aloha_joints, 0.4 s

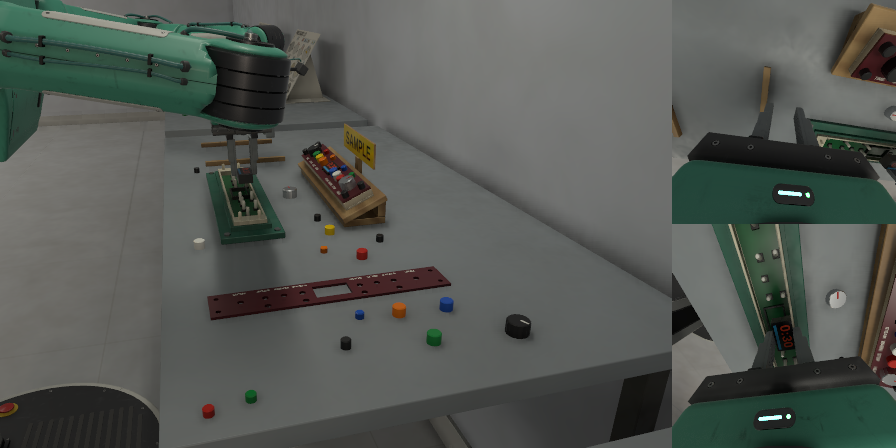R joints 80 16 -90 104 -100 90 -1, 492 31 875, 1 0 -100, 100 -1 1, 27. L joints 75 53 -77 102 81 -92 47, 588 301 887, 0 -1 -100, 0 -100 1, 31. Torso joints 593. Base. Camera 374 -1029 1179, 26 89 -37, 96 -28 0
[1.301, 0.928, -1.351, 1.772, 1.415, -1.599, 0.824, 0.28, 1.403, 0.276, -1.562, 1.816, -1.747, 1.571, -0.019, 0.25, 0.593, 0.000, 0.000, 0.000]

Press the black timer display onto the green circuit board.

[1.301, 0.927, -1.351, 1.772, 1.414, -1.599, 0.824, 0.28, 1.399, 0.260, -1.563, 1.830, -1.747, 1.574, 0.010, 0.13, 0.593, 0.000, 0.000, 0.000]
